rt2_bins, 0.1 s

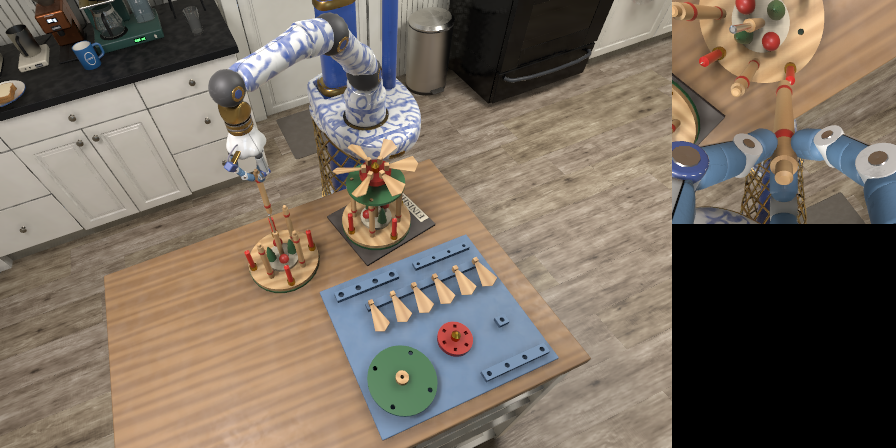R 380 -442 288, 1 1 -100, -91 -41 -1, 11, tips 0 -14 146, 12 7 146, -12 7 146. Base. Camera 1169 -486 1033, -59 17 -79, 38 92 -8

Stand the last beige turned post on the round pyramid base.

0 134 117 113 128 128 122 255 128 128 128 128 128 128 128 128 128 128 128 128
